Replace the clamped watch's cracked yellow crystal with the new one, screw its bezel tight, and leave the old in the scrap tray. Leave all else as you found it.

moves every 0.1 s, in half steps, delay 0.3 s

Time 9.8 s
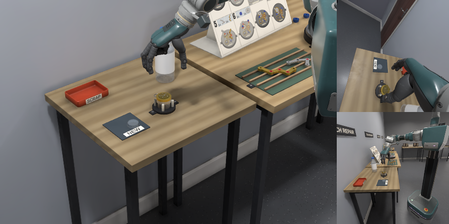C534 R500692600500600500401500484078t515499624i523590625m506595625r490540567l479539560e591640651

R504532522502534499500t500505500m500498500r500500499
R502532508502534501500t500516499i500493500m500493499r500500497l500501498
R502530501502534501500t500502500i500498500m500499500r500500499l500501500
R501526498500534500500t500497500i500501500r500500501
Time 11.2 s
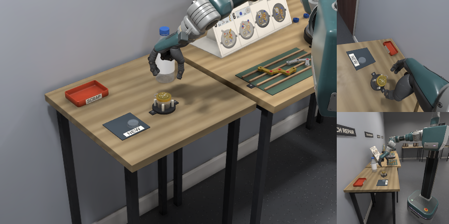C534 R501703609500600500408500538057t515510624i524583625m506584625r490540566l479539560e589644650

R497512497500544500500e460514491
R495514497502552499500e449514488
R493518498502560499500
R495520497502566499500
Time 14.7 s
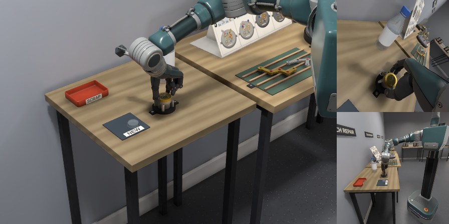C534 R498723610500600500553500585052t515513624i524580625m506581625r490540566l479539560e550654631

Rt502526493i499489497m500491496r500500497l500500497
Rt504540485i498482495m500484493l501500497
Ri498481495m500483494r500500497
Rt505540485i497477494m499480493r500500497l501501498
Rl501501498
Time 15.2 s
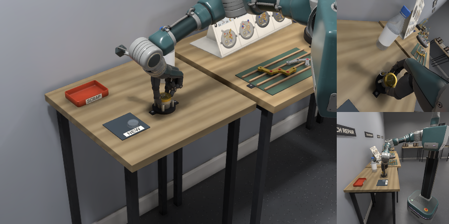C534 R498723610500600500553500585038t515520624i524574625m506573625r490540565l478539558e549654631

Rt505540484r500500497l500500498
Ri498478494m500482494r500501497l500500498
Rt505538486i498480494m501483494l500500498
Rt505536487i498480495m501484494r500501498l500501498
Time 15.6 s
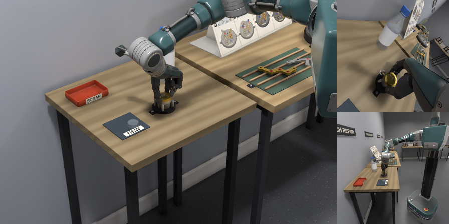C534 R498723610500600500553500585036t514521624i523573625m505571625r490540561l479540555e549654631

Rt505535488i498481495r500501498l500501498
R502498499501498502500t505533489i498483495m500486495
R502498499501488502500t505532490i498483496r499501499l500501499
R500498500500476500500t504531490r499501499
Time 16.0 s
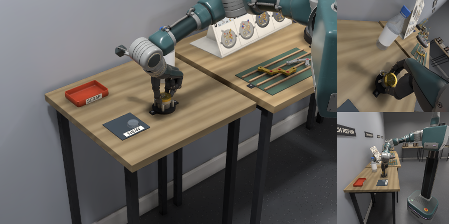C534 R498723610500600500553500585036t514521624i524573625m506572625r490541558l478541552e550654631

R500498500500468500500m500487496r500502499
R500498500500464500500
R500498500500460500500t500532489m500486495r500501500
R498498501500458500500t498534489i498482495e515484515
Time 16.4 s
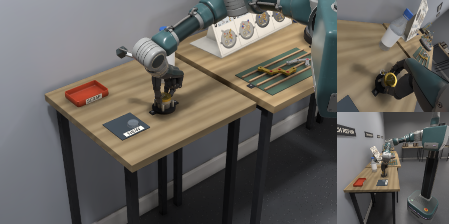C534 R498723610500600500544500590036t517520624i524573625m506571625r490542556l478542551e550653632

R498498501500448500500t497535488i499481495m501486495
R498498501500434500500
R498498499500412500500t496536487
R498498499500394500500e566472543
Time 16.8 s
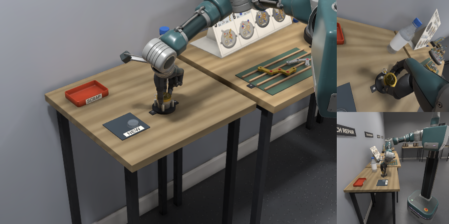C534 R498723610500600500517500598036t520520624i523573625m505571625r490543556l478542551e553651635

R498498499498386501500t502535488
R495498495498382501500
R491500492498380501500t496538487e590472537
R488500487496384501500t496538486i503480495m499492497
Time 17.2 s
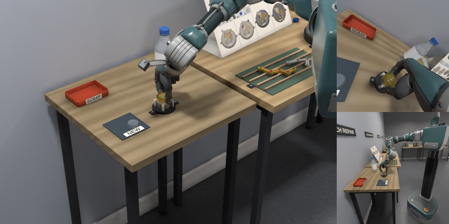C534 R499723611501600500456500590036t518520624i521574625m507570625r490543556l478542551e562647641

R487500483496414501500t505533488i501480495m499490497
R494502481496446501500t510528491i500482496m500491497
R499498482496464501500t515524493i499484497m500495500
R500500479496468501500t516520495i499488498m501498501
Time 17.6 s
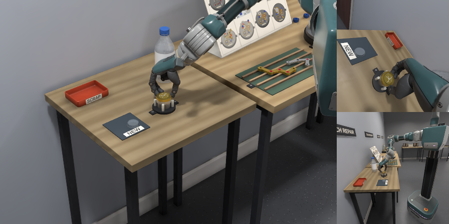C534 R498723613500600501406500534025t507526623i523572625m506563622r490543556l478542551e580641649

R500500479496470499500t515515497i499490498m500501502e502488501
R500500479498470499500t506511498i500492498m501502501
R502502477498470499500t504509499i501493499m501504502
R504502478498470499500t503509499i501494499
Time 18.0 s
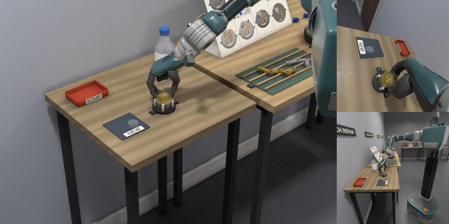C534 R498723613499600501401499511028t511523624i523572626m506562622r490543556l478542551e585640650

R505502480498468499500t507513498i500492499m500501502
R507504481497460497500t508516497i500491498m500499501
R507504481495452497500t509515497
R507504481497450497500
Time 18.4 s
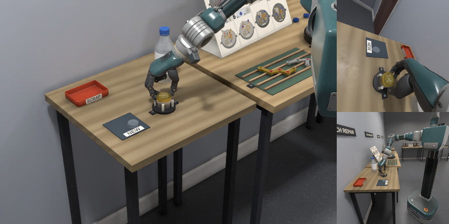C534 R497723612499600502400499491031t509522624i523572626m506564623r490543556l478542551e586638650

R510504483498448499500i499490498m501498500
R510504483497446497500t509516497i499489498
R512504482497444497500i499488498m501497500
R514504482497442497500t509517496e490536494
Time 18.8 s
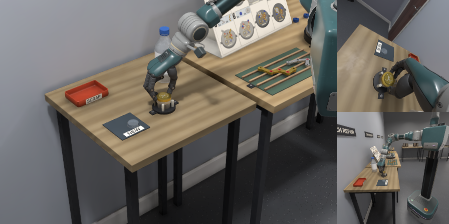C534 R496722612499600501408500461030t509523624i524573626m505564623r490543556l478542551e585636650

R514504482497440497500t510517496e488542495
R517506485497426497500e470538490
R517504485499406496500t506516497i500489498m500498500
R519504486498392494500t505514497
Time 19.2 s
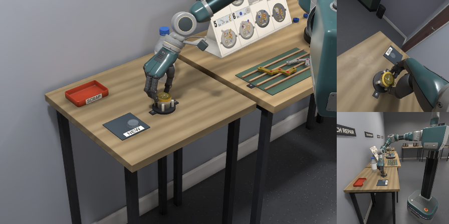C534 R495722612498600501430499429030t510523624i523573626m506565623r490543556l478542551e583638650

R520504488498386494500t506514497
R519504493498384494500t509513498i499490498m501498500e406520454
R518504497501384496500e404512448
R517502501501384496500t511513498i499492498e412508446
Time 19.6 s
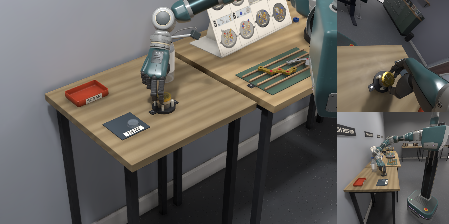C534 R495722610498600500488500401030t507523624i524573626m505565623r490543556l478542551e573645646

R514502504501384496500e415500443
R512500507503398495500e432496451
R511500509503424497500t511514497i500491498m500496499e457494466
R509500510501454498500t511516497i500490498m500495499
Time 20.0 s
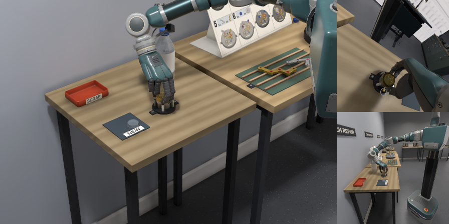C534 R496723609498600499564500423031t507523624i523572626m506566624r490543556l478542551e555647637

R508500512501478498500t511517497i500489498
R508500512504494499500t511518496m500495498
hold
Rt512517496
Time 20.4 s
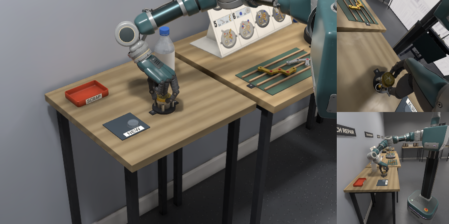C534 R497723608499600498592500462031t508523624i523572626m506566624r490543556l478542551e546646630

hold
hold
R502498499500500500500
Rt513516497i499489498
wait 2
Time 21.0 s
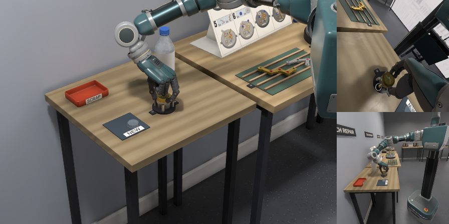C534 R497723608499600499593500463030t508523624i524573626m505566624r490543556l478542551e546646630

hold
R501498498500500500500t508516497m500497499
hold
hold
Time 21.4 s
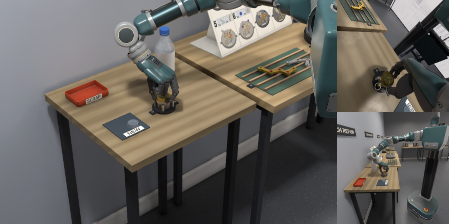C534 R497723608499600498593500463030t512523624i524573626m506565623r490543556l478542551e546646630

R504498501
R501498498
R501498498500500500500
Rt505515496
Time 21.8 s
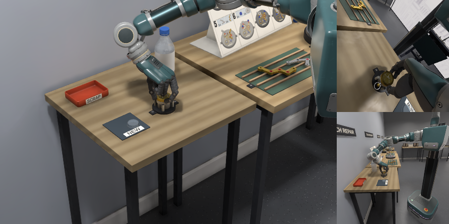C534 R496723607499600498593500463029t513524624i524573626m506564623r490543556l478542551e545646629

hold
Rt504513497i499489498m500499500
R506498507502500499500t502506499i499495499
R511500518504498499500t500499500i500501500m500501500
R512500520506498498500t501499500
Rt502499500i500501500m500501500
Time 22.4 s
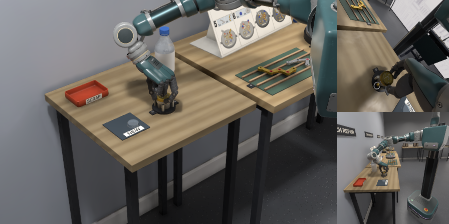C534 R496723607499600498593500463028t513524624i524573626m506563623r490543556l478542551e545646629

R507500510502502499500t504499500i500502500m500501500
R505502511502508499500t504497500i500504499m501503499
R505502509502524499500t506492500i500508499m501513500r500498503l501498502
R506500507502544501500t507490500i500506499m502516501r500499503l500499502
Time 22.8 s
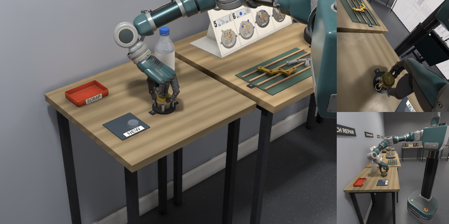C534 R497723608500600499593500464034t509521624i524575626m505566624r490543556l478542551e545646629

R504500501501570502500t505493500i500503500m502515501r500498506l500498505e535502528
R503500495501594502500t501498500m501505501r500499504l500500504
R501500496501608502500t499501500i500499500m500499501l500500502
R501498498500612500500r500500502l501500502e578496548
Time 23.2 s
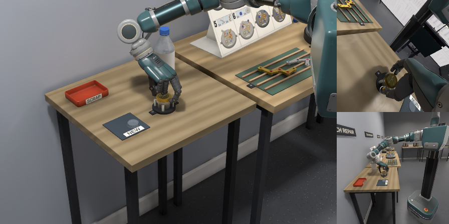C534 R498723611500600500583500444054t516512624i524582625m506581624r490542559l478541553e548647632

R501498498501612502500t499501500m499498500r500500502l500500502
R501500498501612502500r500500502
R501500498501614502500r500500502l500500501e588480537
R501498498502614501500
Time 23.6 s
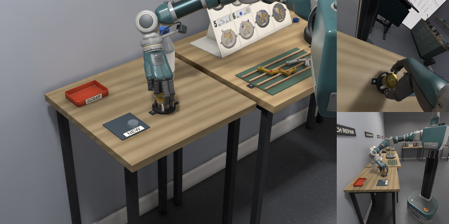C534 R498723610500600500521500402055t515512624i524581625m507582625r490541563l478540557e561647641

R501496498502596501500
R501498496501574504500r500499501l501499501e539478512
R501500498501560502500
R501498498501558502500
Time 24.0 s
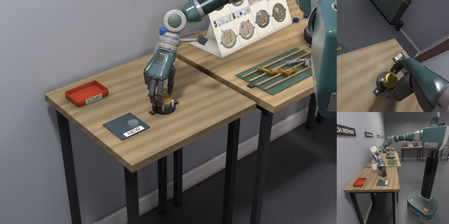C534 R498723610501600501444501417054t515512624i524581625m506581625r490541565l478540558e579643648

R501498498501556502500
R501496496501552502500
R501498498500552500500
R501498498500552500500e500502500
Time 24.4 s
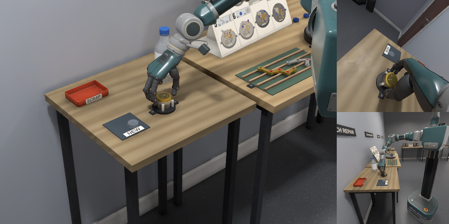C534 R498723610500600500414500449054t515512624i524581625m506581625r490540566l479539559e585639650

R501500498502556501500
R499498498502566501500
R499498498501578502500
R499496498501588502500
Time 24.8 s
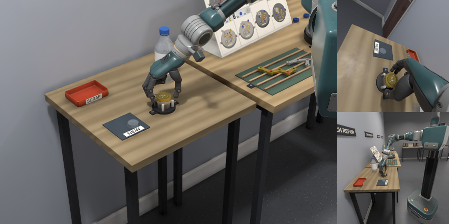C534 R498723610500600500401500483054t515512624i524581625m506581625r490540566l479539559e587639650

R499498498502600501500e434516481
R499498498502610501500
R499498498502614501500
R503500497502614501500e414524460
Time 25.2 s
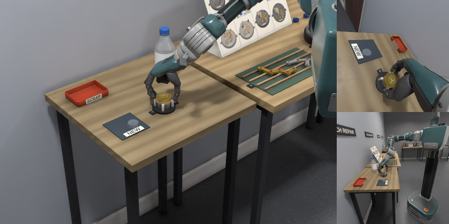C534 R498723610500600499408500539054t515512624i524581625m506581625r490540566l479539559e582642649

R503500497502612499500
R503498497502612499500
R503500497499614498500e439528455
R503500497499602498500t500506500i500494500m500495500
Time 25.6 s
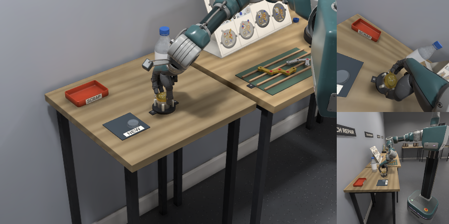C534 R498723610499600500465500594054t515512624i524581625m506581625r490540566l479539559e565647642

R503498497502580499500t500511500i500489500m500489500
R505500496502552499500t500512500i500489500m500488500
R503498497500524500500t500504500i500499500m500499500
R501500498t501508499i499499499m500500499r500500498l500501498
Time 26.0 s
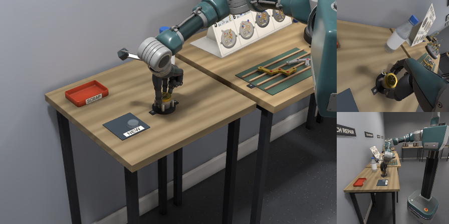C534 R498723610500600500538500592048t515515624i524578625m506578625r490540566l479539559e552652634

R501500498t502514497i499496499m500497498r500500497l501500497
Rt502512498r500500497l501500497
Rt501514498i499492499m500493499r500500497l501500498
Ri499491499r500500497l500500498
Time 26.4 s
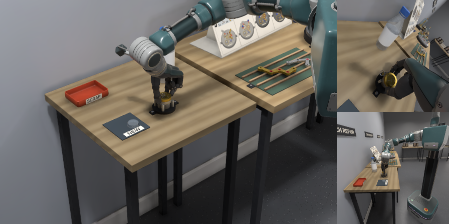C534 R498723610500600500553500585039t515519624i524574625m506574625r490540565l479539558e550654631

Rr500500497l500500498
Ri499493499r500500497l500500498
hold
Rm500495498r500501498l500501498
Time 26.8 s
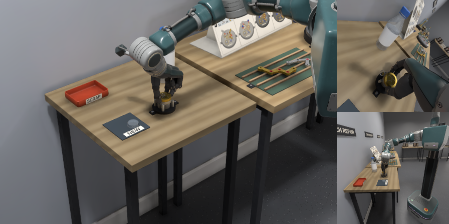C534 R498723610500600500553500585038t515520624i524573625m506573625r490540561l479539555e550654631

R502500499
hold
Rt502515497r499501498l500501499
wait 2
R502498499500486500500m500495499r500502499l500501499
R501498502500464500500
R501498502500430500500e521476523
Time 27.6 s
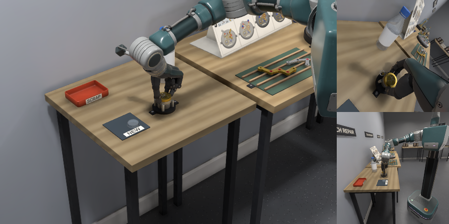C534 R498723610500600500553500585038t515520625i524573625m506573625r490541557l478541552e550654631

R500498500500402500500
R500498500500388500500
R500498500500384500500
R500498500500384500500e580466548
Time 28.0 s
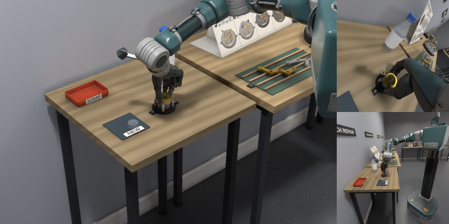C534 R498723610500600500529500596038t515519625i523573625m506572625r490543556l478542551e552652634

R498498499498382501500
R498502499499382498500t497516497m500497499
R499500498499384498500
R499498498498396501500
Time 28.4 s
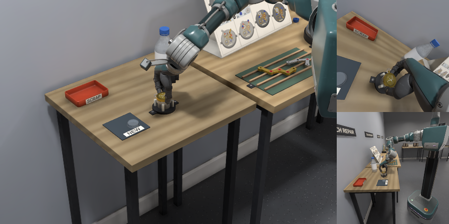C534 R498723611500600500452500588038t518519625i523573625m506571625r490543556l478542551e566646643

R501500498498408501500e550474515
R501502498498418501500
R502500499498430501500
R502500499498442501500
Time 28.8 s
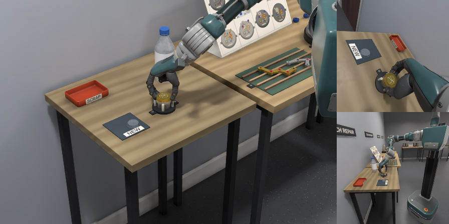C534 R498723610501600500404501526038t516519625i523573625m506572624r490543556l478542551e582642649

R502500499499448498500
R501500498499450498500
R501500498498448501500
R501500498498446501500
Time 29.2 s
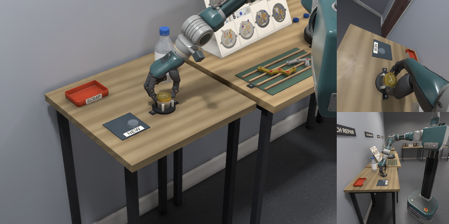C534 R498723610500600500403500476038t515520624i524574625m506573625r490543556l478542551e586638650

R501502498500446500500e486522496
R501502496499446498500
R503500495498436499500e479540491
R503500497498416499500
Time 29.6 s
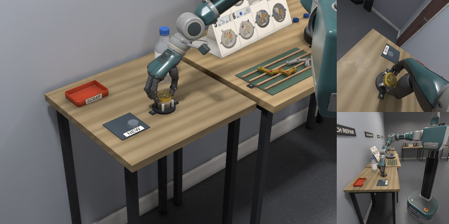C534 R497723610500600500418500443038t515521624i524574626m506573625r490543556l478542551e584637650

R503502497498398499500
R503500495499388498500
R503500495499384498500e403518457
R503500495499382498500
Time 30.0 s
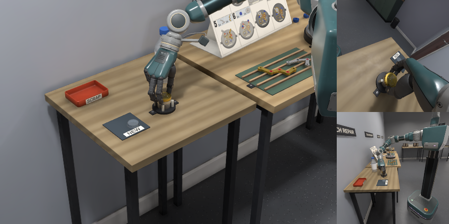C534 R498723611500600500453500412038t514521624i524574626m506574625r490543556l478542551e580644648

R503498495499382498500
R503498497499384498500e416498445
R503500497501392498500
R503500497501414498500e445490460
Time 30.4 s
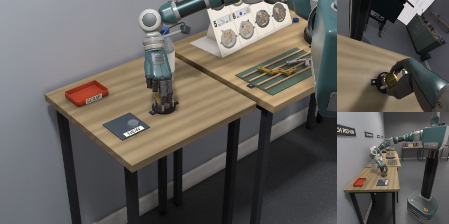C534 R497723611499600500532500405038t514521624i524574625m506574625r490543556l478542551e562648641

R504498499501442498500t500509498i500495499m500497499
R504498499502470499500t500502500i500499500m500499500
R504498499502488499500t501500500i500501500m500501500
R502498499502500499500t501500500i500502500m500502500
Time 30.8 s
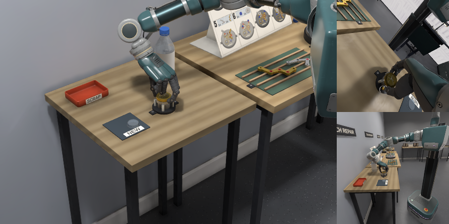C534 R497723610499600499587500451038t515520624i523573625m506573625r490543556l478542551e548647631

R501498498502512499500t501499500i500503500m500503500
R501498498500534500500t501499500i500503500m500504500
R502498499500556500500t501494500i500506500m500506500r500499502l500499501
R502500499501582502500r500497503l501497503e538504531
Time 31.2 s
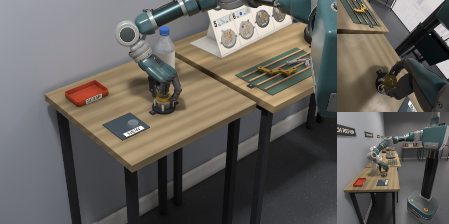C534 R498723610500600500593500463041t514517625i524574625m506574625r490543556l478542551e546646630

R501500498502602501500t500497500r500498506l500499504
R501498498502612501500r500499504l500499503
R502498499501614502500r500500503l501499505e585492551
R502498499501614502500m501500500r500500502
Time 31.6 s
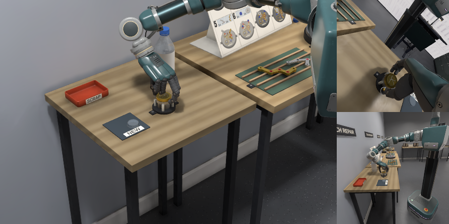C534 R498723610500600500573500431052t515513625i524580625m506580625r490541558l478541552e551647634

R501498498501612502500r500500502l501500504
R501500496501610502500r500500502l500500502
R499498498501604504500r500500502e574476525
R501498498503586503500r500500502
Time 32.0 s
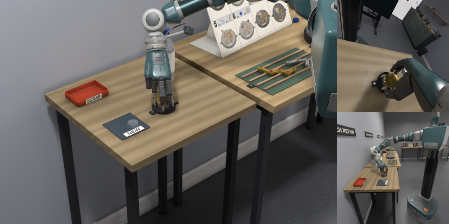C534 R498723611501600501501501400053t515512625i524581625m506581625r490540563l479539558e568646644

R501496496501568504500e532476510
R501498496501560502500
R501498498501558502500
R501498498500556500500
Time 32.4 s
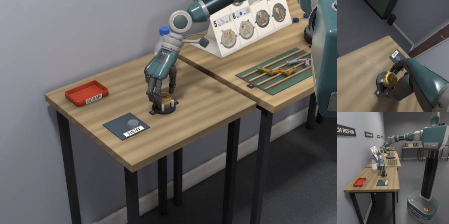C534 R498723611500600501434501425053t515512625i524581625m507581625r490540565l479539560e583642649

R501498498500554500500
R501498498502552501500e500500500
R501498498502554501500
R499498498501562502500
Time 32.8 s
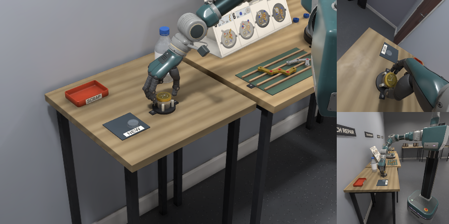C534 R498723610500600500412500453053t515512625i524581625m507581625r490540566l479539560e587639650

R499498498501574502500
R499498498501584502500
R499496498501596502500e444514485
R501498496502606501500
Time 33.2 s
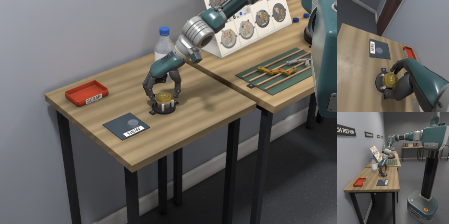C534 R498723610500600500400500496053t515512625i524581625m507581625r490540566l479539560e586640650

R499496498502612501500
R501498498502614499500
R504498499502614499500e415526456
R503500497502612499500
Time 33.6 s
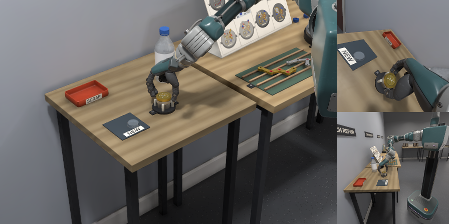C534 R498722611500600499419500558053t515512625i524581625m507581625r490540566l479539560e576643647

R503500497502612499500
R503500497499608498500t500503500i500497500m500497500e444528456
R503500497499590498500t500509500i500491500m500491500
R503498495502564499500t500512500i500488500m500489500
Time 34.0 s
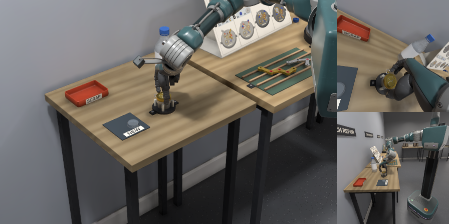C534 R498722611499600500476500597053t515512625i524581625m507581625r490540566l479539560e559649639

R503500497502534499500t500502500i500499500m500499500
R504500499500512500500t501506499i500500499m499500500r500500499l500500499
Rt502511498i499497499m499497499r500500497l501500497
R502498499t501513497i499495499m500495498
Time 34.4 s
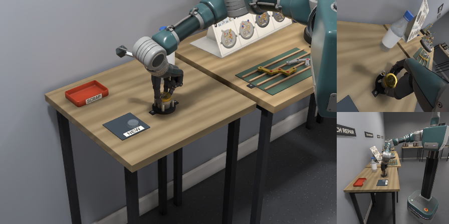C534 R498723611500600500548500588040t515518625i524573626m507573625r490540566l479539560e551654632

Rt501515497i499493499m500493498r500500497l501501497
R502498499t501515497i499492499r500500497l501500497
Rl500500498
Ri499493499r500500497l500500498
